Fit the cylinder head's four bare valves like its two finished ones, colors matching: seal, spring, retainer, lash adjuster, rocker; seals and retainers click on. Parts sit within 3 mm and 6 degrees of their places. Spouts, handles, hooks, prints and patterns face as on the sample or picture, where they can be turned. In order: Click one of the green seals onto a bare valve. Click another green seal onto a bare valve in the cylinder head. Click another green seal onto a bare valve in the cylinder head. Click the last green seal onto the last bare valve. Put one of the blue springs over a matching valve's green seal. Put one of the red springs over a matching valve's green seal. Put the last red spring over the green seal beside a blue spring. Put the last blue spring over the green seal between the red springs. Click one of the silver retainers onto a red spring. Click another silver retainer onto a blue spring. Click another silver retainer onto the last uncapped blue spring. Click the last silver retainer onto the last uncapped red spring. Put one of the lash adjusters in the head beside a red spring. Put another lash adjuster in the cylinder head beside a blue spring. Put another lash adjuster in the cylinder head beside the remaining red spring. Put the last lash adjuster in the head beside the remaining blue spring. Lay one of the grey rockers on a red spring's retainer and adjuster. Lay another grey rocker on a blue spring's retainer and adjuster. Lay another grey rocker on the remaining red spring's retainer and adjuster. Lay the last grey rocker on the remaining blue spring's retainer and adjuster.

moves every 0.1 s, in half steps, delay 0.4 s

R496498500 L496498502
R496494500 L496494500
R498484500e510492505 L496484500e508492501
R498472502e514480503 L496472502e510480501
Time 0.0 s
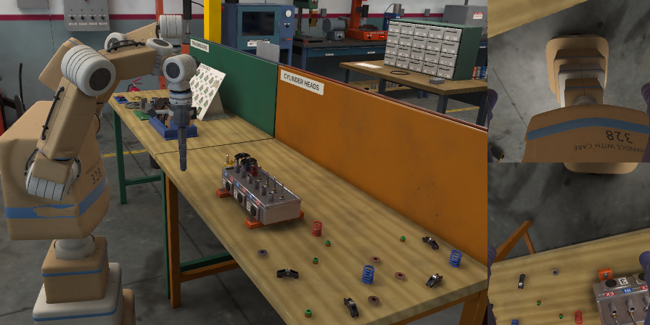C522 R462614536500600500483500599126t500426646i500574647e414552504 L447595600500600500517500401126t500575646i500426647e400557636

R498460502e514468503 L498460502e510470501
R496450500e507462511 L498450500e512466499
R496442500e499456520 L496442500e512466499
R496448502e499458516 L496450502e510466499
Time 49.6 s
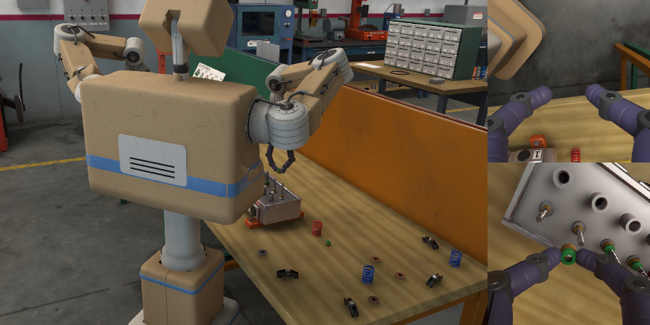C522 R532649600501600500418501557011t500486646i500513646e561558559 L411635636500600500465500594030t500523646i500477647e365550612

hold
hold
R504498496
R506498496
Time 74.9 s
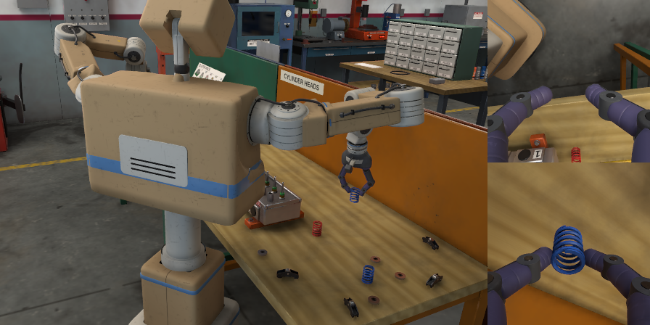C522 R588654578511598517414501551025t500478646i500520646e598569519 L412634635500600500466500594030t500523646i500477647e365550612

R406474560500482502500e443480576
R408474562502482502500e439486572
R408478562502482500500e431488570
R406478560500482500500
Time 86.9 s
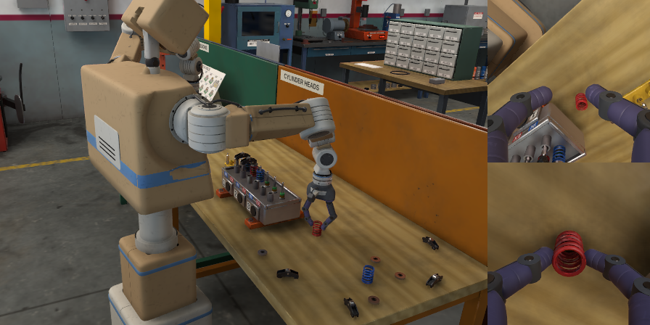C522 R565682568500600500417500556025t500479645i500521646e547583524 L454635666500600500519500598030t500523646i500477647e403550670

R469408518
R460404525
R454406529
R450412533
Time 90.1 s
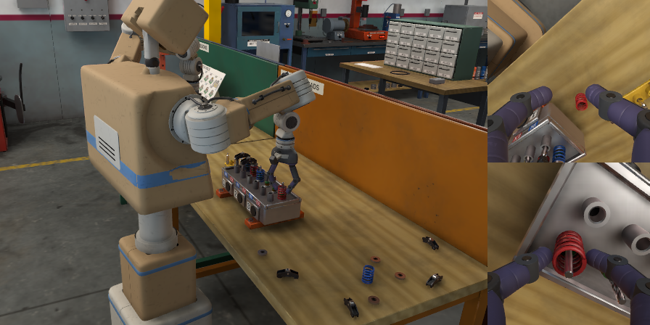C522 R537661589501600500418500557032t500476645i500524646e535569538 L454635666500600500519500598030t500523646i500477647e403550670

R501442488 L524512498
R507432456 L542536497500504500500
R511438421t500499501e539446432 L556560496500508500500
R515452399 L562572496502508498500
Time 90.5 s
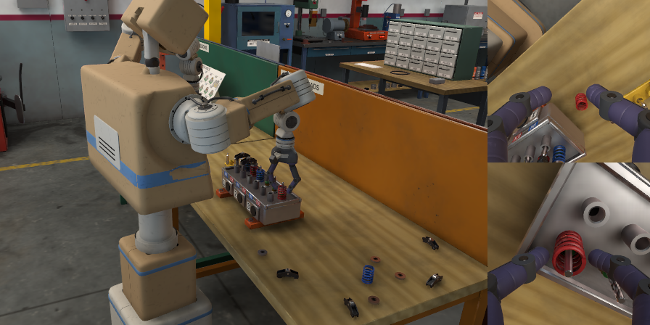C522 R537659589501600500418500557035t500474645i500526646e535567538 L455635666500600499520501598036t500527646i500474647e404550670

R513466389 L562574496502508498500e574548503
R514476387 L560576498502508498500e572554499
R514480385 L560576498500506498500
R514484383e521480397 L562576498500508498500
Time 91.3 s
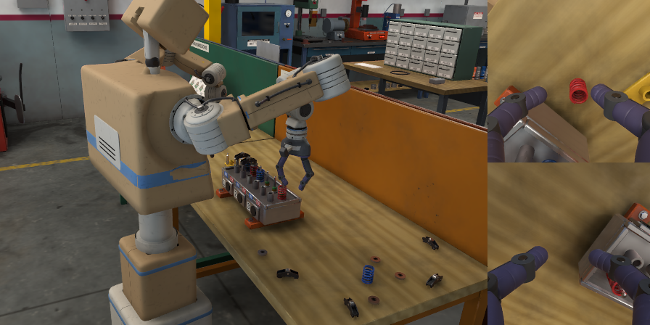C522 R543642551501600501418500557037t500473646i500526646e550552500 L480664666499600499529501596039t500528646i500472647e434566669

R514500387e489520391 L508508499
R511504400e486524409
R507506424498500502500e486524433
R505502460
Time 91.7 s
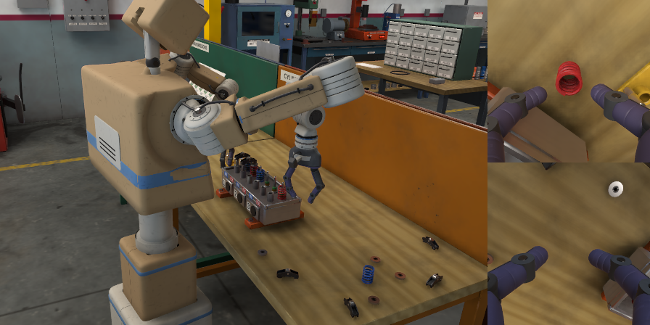C522 R546641527501600501418500557037t500473646i500526646e550551476 L490675666500600500533500594039t500528646i500472647e443575665

R501500488
hold
hold
hold
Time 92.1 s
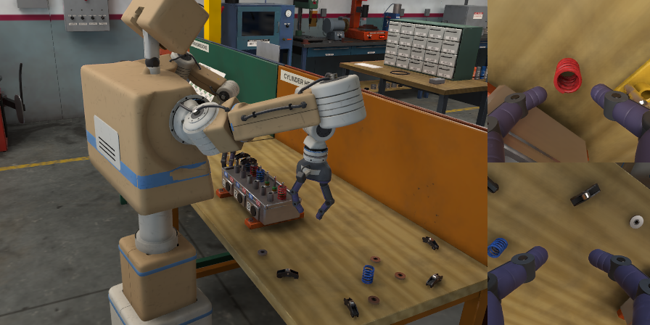C522 R549642510499600501418499557037t500473646i500526646e547556459 L490675666500600500533500594039t500528646i500472647e443575665

hold
L496496500
L496496502
hold
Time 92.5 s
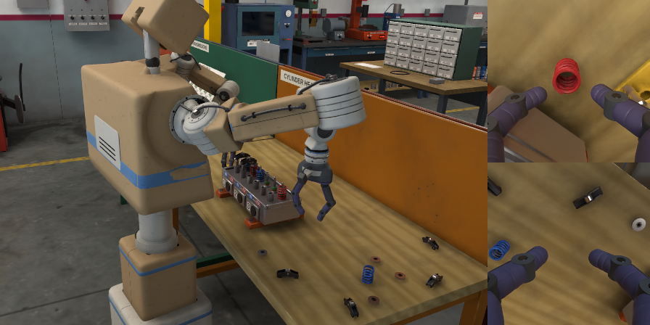C522 R549642510500600501418499557037t500473646i500526646e547556459 L490675666500600500533500594039t500528646i500472647e443575665

L496498500
R496496500
hold
L496506498
L494522498498500502500
L494532498t500498499i500503499
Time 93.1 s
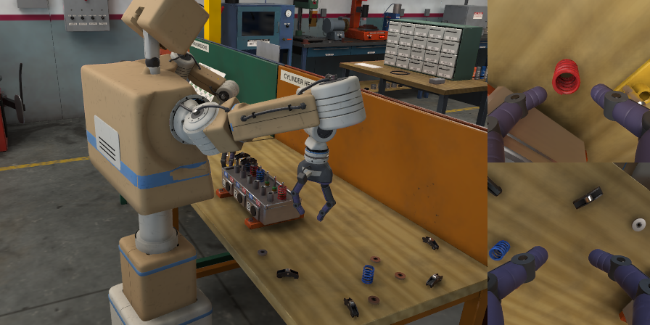C522 R549642510500600500418499557037t500473646i500526646e547556459 L490675666500600500533500594039t500528646i500472647e443575665

L496530498t500495499i500509498
L496520498t500499500i500503500
R496498500 Lt500496500i500506499
Lt500501501i500497501
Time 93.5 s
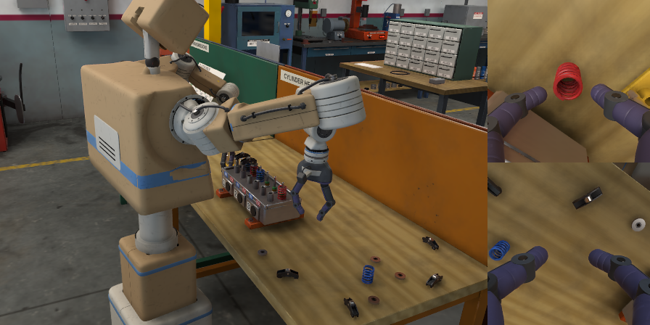C522 R548642510500600501418499557037t500473646i500526646e547556459 L489679666499600499533501594039t500528646i500473647e444578665

hold
Lt500496501i500503501
Lt500495500
Lt500495500
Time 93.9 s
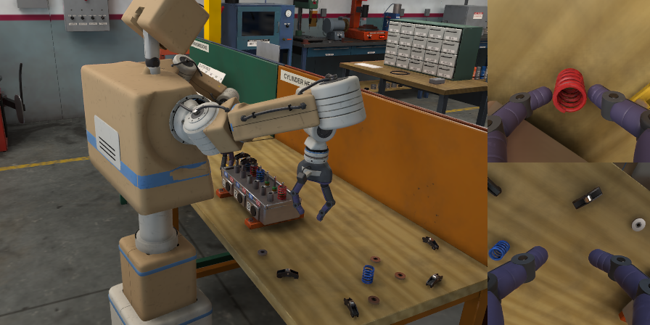C522 R548642510500600501418499557037t500473646i500526646e547556459 L489682666499600499533501594032t500525646i500477646e445580665

Lt500498499i500502499
Lt500495498i500507497
Lt500492497i500512496
Lt500491497i500514495
Li500513496
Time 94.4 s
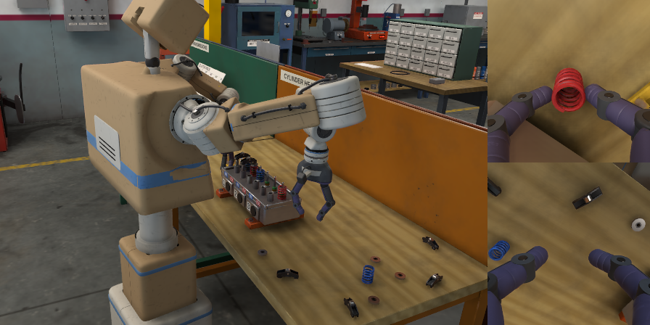C522 R548642510500600500418499557037t500473646i500526646e547556459 L489682666499600499533501594027t500522647i500478647e445580665

Lt500491497
hold
hold
L498466500
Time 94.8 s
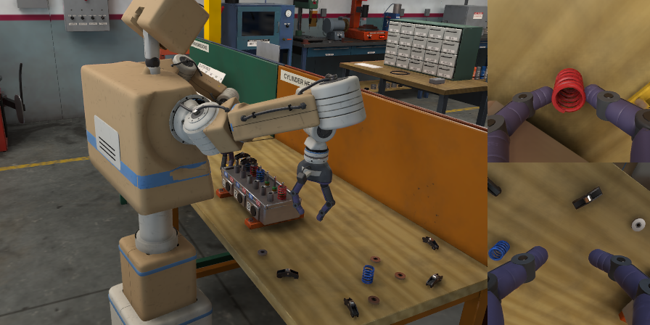C522 R548642510500600500418499557037t500473646i500526646e547556459 L489682666499600499533501594025t500521646i500480646e445580665

L498434498
L500408494
L503392488
L509384481
L516388473
L523396461
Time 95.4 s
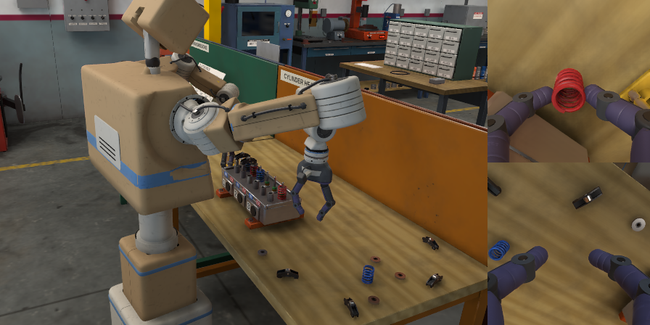C522 R548642510500600500418499557037t500473646i500526646e547556459 L489673666500600500533500594025t500521646i500480646e442573666

L532404448e529436458
L543420433e540438445
L551436421e550454435
L556460412500500500500e559468428
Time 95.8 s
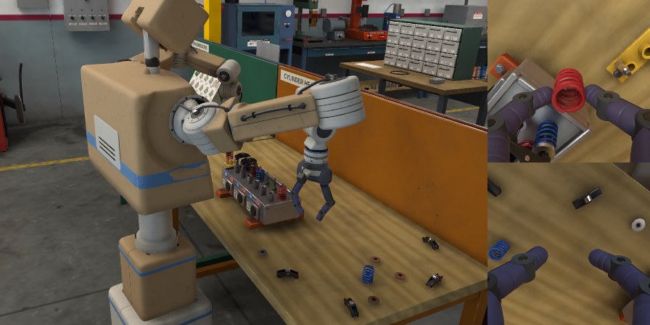C522 R548642510500600500418499557037t500473646i500526646e547556459 L492649661500600500533500594025t500521646i500480646e442559663

L560480408e563486426
L560498410e565506426
L558516408
L556528410500502498500
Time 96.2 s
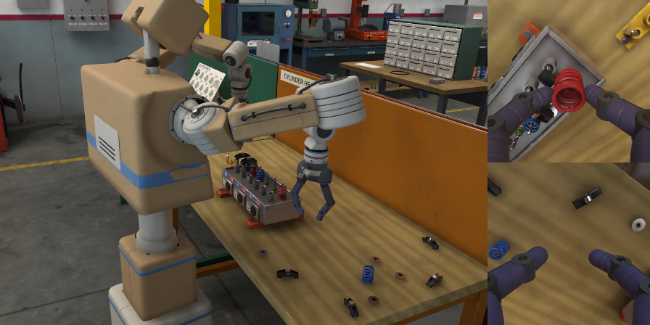C522 R548642510500600500418499557037t500473646i500526646e547556459 L503634646500600500533500594025t500521646i500480646e452548650

L554536417
L545542431
L531538450
L516524473
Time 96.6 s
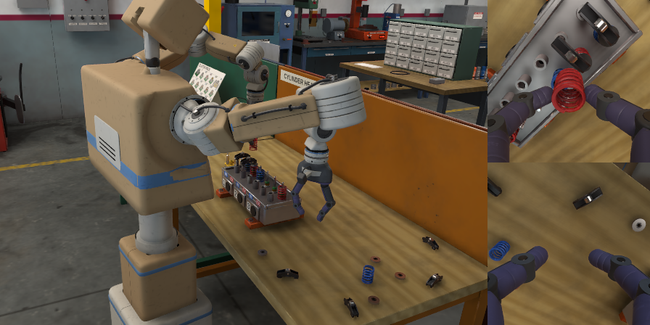C522 R549642510500600500418499557037t500473646i500526646e547556460 L516635626499600500533500594025t500521646i500480646e465551633

hold
hold
hold
hold
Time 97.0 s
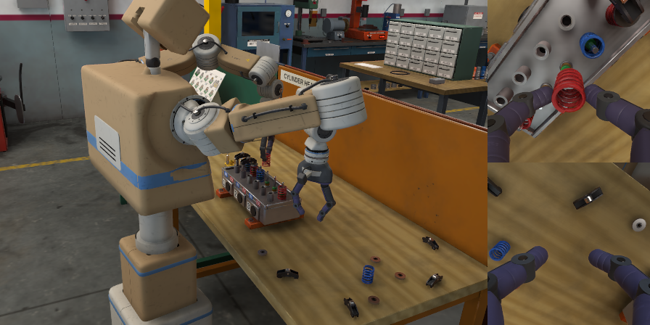C522 R549642510500600501418499557037t500473646i500526646e547556460 L526644612499600500534500594025t500521646i500480646e473559621

hold
L494498500
L494498502
hold
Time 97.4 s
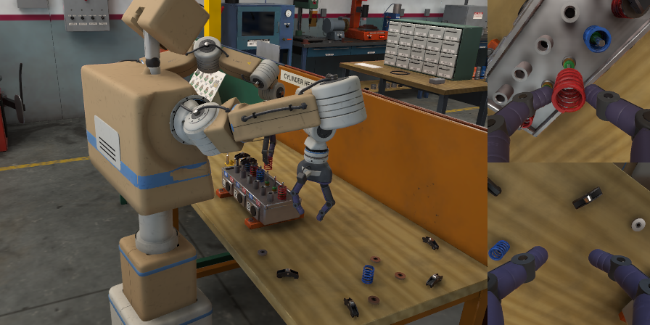C522 R548642510500600501418499557037t500473646i500526646e547556460 L526644612500600500534500594025t500521646i500480646e472559622

L494498502
hold
hold
L496522502498500502500
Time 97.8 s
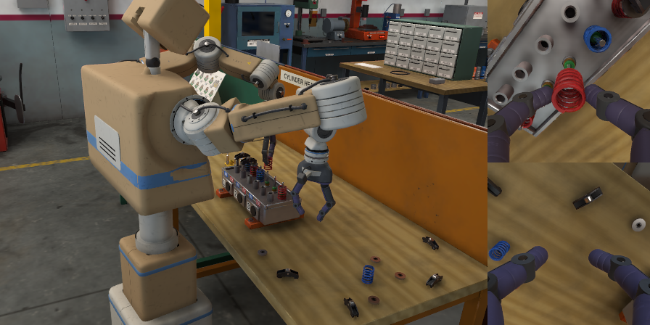C522 R548642510500600501418499557037t500473646i500526646e547556460 L526644612500600500534500594025t500521646i500480646e472559622

L498546502
L498560500500500502500
L496564500
L494550500
L494530500
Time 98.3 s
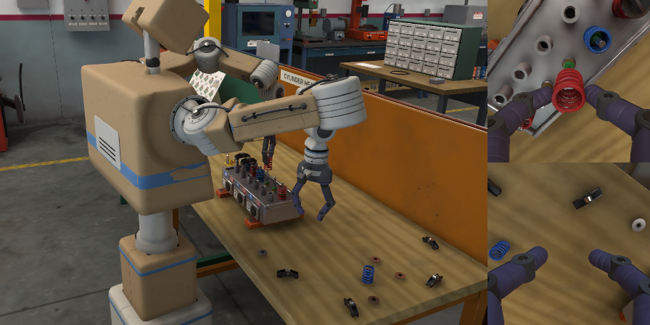C522 R548642510500600501418499557037t500473646i500526646e547556460 L526648612499600499534501594025t500521646i500480646e473563622

L496514502
hold
hold
hold
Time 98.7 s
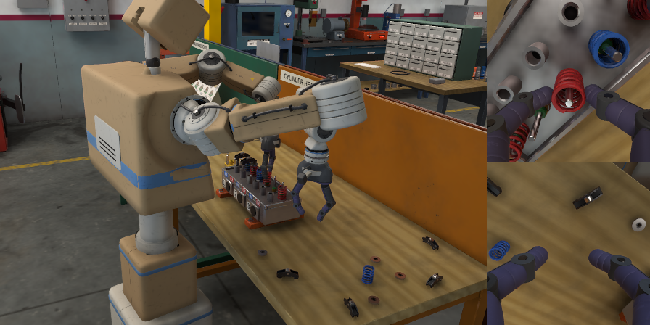C522 R549642510500600501418499557037t500473646i500526646e547556460 L526660612498600500534501594025t500521646i500480646e475570621

Lt500496499i500507498
Lt500501500i500501500
Lt500502500i500498500
Lt500504500i500496500
Li500496500
hold
Lt500501500i500498500
Lt500501500
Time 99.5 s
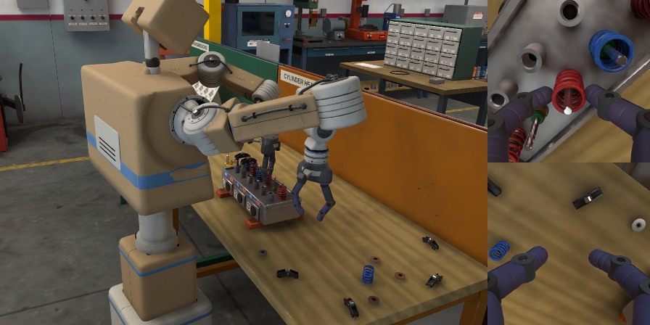C522 R548642510500600501418499557037t500473646i500526646e547556460 L526661613499600500534501594028t500523646i500478646e475571621

R504498498t500499500i500502501 L494480500t500501500i500499500
R518500497500500498500 L494452500
R534516496502500498500 L481432509t500501500i500499500
R554540496504500496500i500501500 L454424523
R565556494504498496500 L429432537
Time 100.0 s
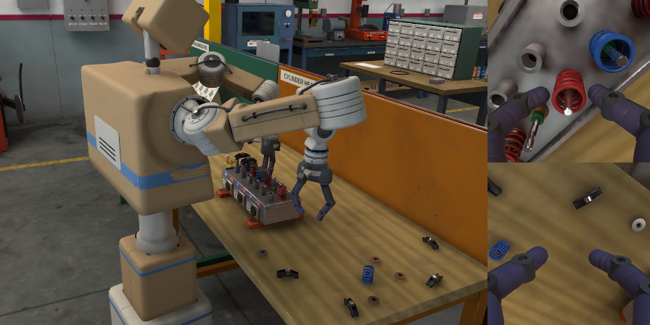C522 R549642510500600501418499557037t500473646i500526646e547556459 L526661612498600500534501594035t500526646i500475646e475570621

R571562493504498494500 L411448548
R569562493504500494500 L402464552
R571564493504500494500e513546509 L398472555
R573564491504500494500e513552513 L396480555e421466571
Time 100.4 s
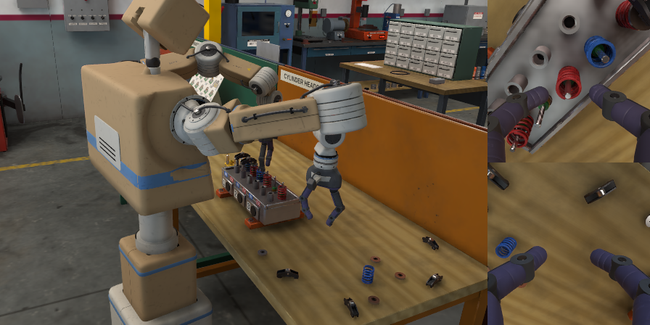C522 R559648509500600502418499557039t500472646i500528647e548562459 L520647616499600500534500594037t500527646i500474646e468558632

R575562491504500494500 L398486553e418468561
R571556491505500492500 L396490553500498502500e414482560
R563546494504500494500 L394494557e410494558
R542526499504500494500 L396496557500500502500
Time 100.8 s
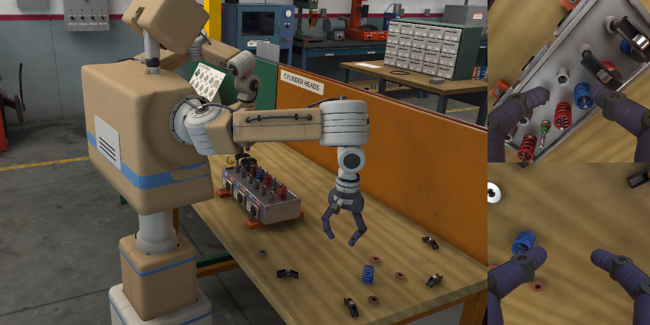C522 R574663508502600505417499556040t500472646i500528647e551571461 L501640627500600500534500594037t500527646i500474646e452551651

R518510499 L396500555
L398504553500500500500
L398508553
L406510550
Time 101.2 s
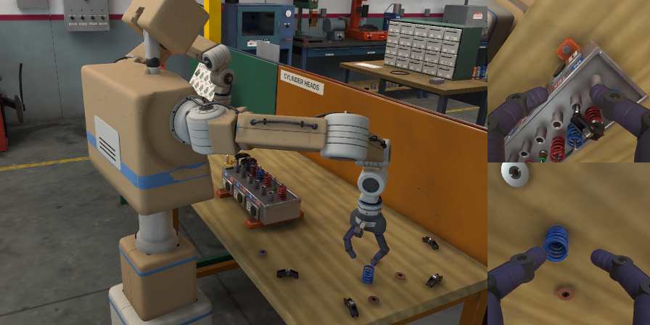C522 R589674506505600508417499556040t500472646i500528647e553576466 L479638638500600500533500594037t500527646i500474646e432548664

L423512541e423522513
L446510528
L475504510
hold
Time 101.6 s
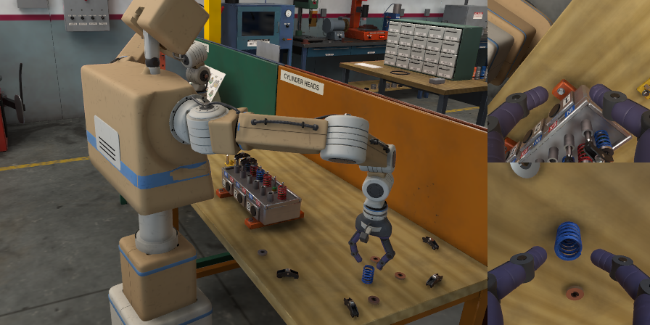C522 R590675506506599509417500556040t500472646i500528647e553577466 L458640650501600500534500594037t500527646i500474646e409554671

hold
hold
hold
hold
